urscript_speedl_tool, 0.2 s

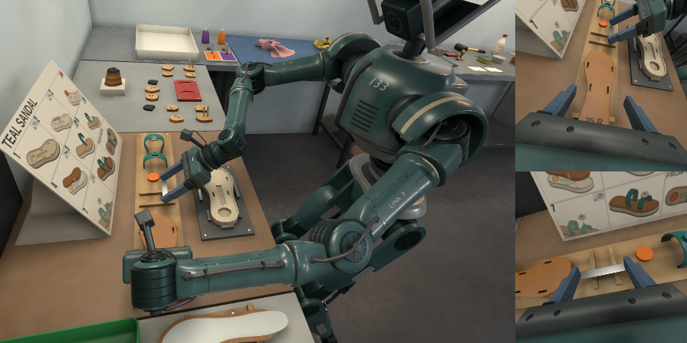R -162 569 642, -76 62 -21, -26 0 96, 78. L -121 551 420, -16 65 74, 98 0 21, 86. Base. Camera 1443, 8 60 80, 99 -14 0

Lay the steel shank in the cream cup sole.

speedl(in_tool([-0.099, -0.023, -0.164, 0.00, 0.00, 0.00]), a=5) # right
rq_move(104) # right
speedl(in_tool([0.000, 0.000, 0.000, 0.00, 0.00, 0.00]), a=5) # left
rq_move(56) # left
set_base([0.000, 0.000, 0.00])
